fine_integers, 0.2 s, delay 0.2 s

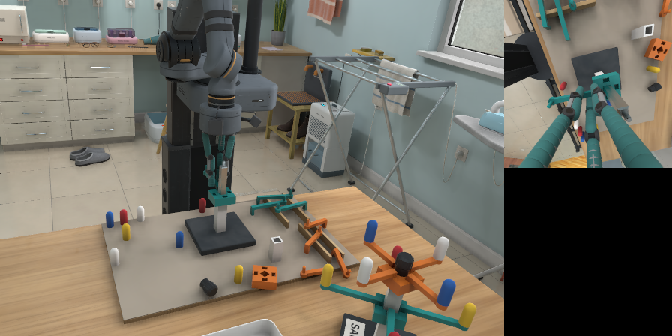R 424 -118 969, 6 0 -100, 87 50 5, 18. Base. Camera 1320 -473 1467, -81 40 -43, 41 91 9
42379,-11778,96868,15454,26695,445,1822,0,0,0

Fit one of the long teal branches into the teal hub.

42378,-11776,96864,15465,26705,433,2842,-2,-20,1
